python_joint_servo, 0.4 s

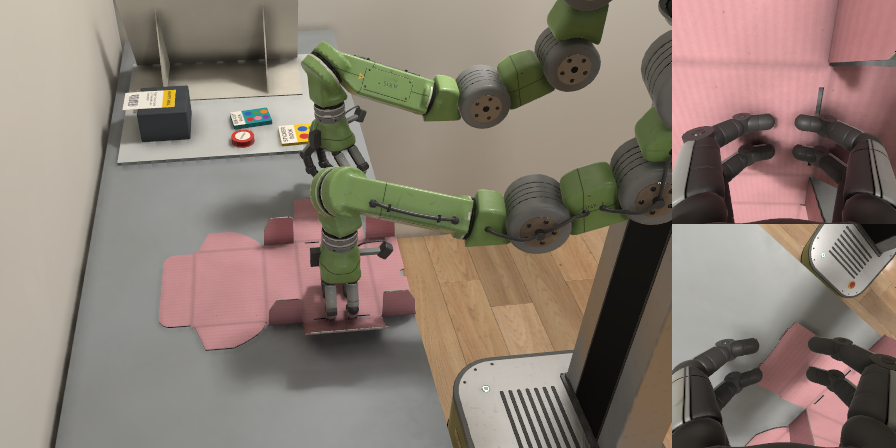R joints 4 0 50 60 123 150 -12, 513 -208 43, -6 8 -99, -61 79 10, 48, tips 18 -32 131, 18 32 131, -18 32 131, -18 -32 131. L joints -12 4 47 49 136 125 58, 545 98 -1, 1 0 -100, 1 100 0, 19, tips 18 18 129, 18 -17 129, -18 -17 129, -18 17 129. Torso joints 707. Base. Camera 668 1069 987, -9 -77 -63, -99 12 0
right.servo_j([0.069, -0.003, 0.870, 1.051, 2.144, 2.623, -0.205])
right.gripper.move(0.048)
right.move_thumb(0.018, -0.032, 0.131)
right.move_index(0.018, 0.032, 0.131)
right.move_middle(-0.018, 0.032, 0.131)
right.move_ring(-0.018, -0.032, 0.131)
left.servo_j([-0.211, 0.078, 0.821, 0.856, 2.378, 2.174, 1.012])
left.gripper.move(0.019)
left.move_thumb(0.018, 0.018, 0.129)
left.move_index(0.018, -0.017, 0.129)
left.move_middle(-0.018, -0.017, 0.129)
left.move_ring(-0.018, 0.017, 0.129)
torso.move(0.707)
base.move(0.000, 0.000, 0.000)

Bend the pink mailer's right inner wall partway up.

right.servo_j([0.068, 0.038, 0.733, 1.090, 2.241, 2.499, -0.109])
left.servo_j([-0.209, 0.088, 0.792, 0.846, 2.395, 2.148, 1.027])
left.gripper.move(0.023)
left.move_thumb(0.018, 0.019, 0.132)
left.move_index(0.018, -0.020, 0.133)
left.move_middle(-0.018, -0.020, 0.132)
left.move_ring(-0.018, 0.019, 0.132)
torso.move(0.706)
